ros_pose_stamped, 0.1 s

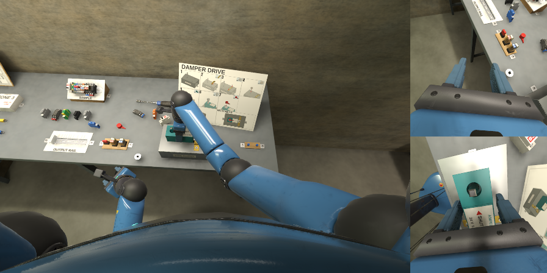R 537 92 136, 1 14 -99, 99 -11 0, 71. L 333 347 160, 43 63 -65, 82 -57 -1, 52. Base. Camera 96 -3 880, 49 -2 -87, -4 -100 0
right_pose: {position: {x: 0.5370, y: 0.0916, z: 0.1358}, orientation: {x: -0.742, y: -0.667, z: -0.049, w: 0.047}}
right_gripper: {position: 0.0709}
left_pose: {position: {x: 0.3325, y: 0.3474, z: 0.1601}, orientation: {x: -0.805, y: -0.419, z: -0.370, w: 0.201}}
left_gripper: {position: 0.0516}
base: {forward: 0.0000, left: 0.0000, turn_left: 0.000}

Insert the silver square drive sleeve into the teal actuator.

right_pose: {position: {x: 0.5361, y: 0.0917, z: 0.1465}, orientation: {x: -0.742, y: -0.667, z: -0.050, w: 0.047}}
left_pose: {position: {x: 0.3768, y: 0.3283, z: 0.1338}, orientation: {x: -0.831, y: -0.364, z: -0.384, w: 0.169}}
base: {forward: -0.0001, left: 0.0000, turn_left: 0.000}
